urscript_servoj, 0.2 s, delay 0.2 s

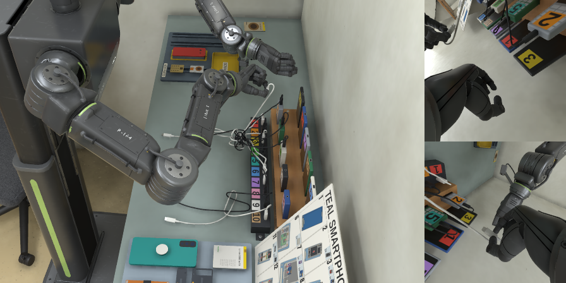R joints 65 25 -84 113 7 -48 -10, 536 82 243, 92 6 -39, -7 100 0, 2, tips 15 28 91, 15 47 92, 5 38 53, -9 36 47, -18 35 43. L joints 76 61 -103 111 -39 -32 35, 613 210 233, 96 23 -14, -23 97 0, 6, tips 14 -26 90, 15 -53 92, 5 -37 62, -9 -34 55, -18 -32 50. Torso joints 792. Base. Camera 492 -991 1109, -7 70 -71, 99 11 0
servoj([1.1396, 0.4386, -1.4640, 1.9750, 0.1151, -0.8350, -0.1673]) # right
rq_move(250) # right
set_thumb([0.015, 0.028, 0.091]) # right
set_index([0.015, 0.047, 0.092]) # right
set_middle([0.005, 0.038, 0.053]) # right
set_ring([-0.009, 0.036, 0.047]) # right
set_little([-0.018, 0.035, 0.043]) # right
servoj([1.3214, 1.0621, -1.7928, 1.9304, -0.6852, -0.5606, 0.6060]) # left
rq_move(237) # left
set_thumb([0.014, -0.026, 0.090]) # left
set_index([0.015, -0.053, 0.092]) # left
set_middle([0.005, -0.037, 0.062]) # left
set_ring([-0.009, -0.034, 0.055]) # left
set_little([-0.018, -0.032, 0.050]) # left
set_torso([0.792])
set_base([0.000, 0.000, 0.0000])

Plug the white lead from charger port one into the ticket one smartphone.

rq_move(253) # right
set_thumb([0.016, 0.038, 0.086]) # right
set_index([0.018, 0.038, 0.086]) # right
rq_move(236) # left
set_index([0.015, -0.053, 0.091]) # left
set_little([-0.018, -0.033, 0.049]) # left
set_base([0.000, 0.000, -0.0001])
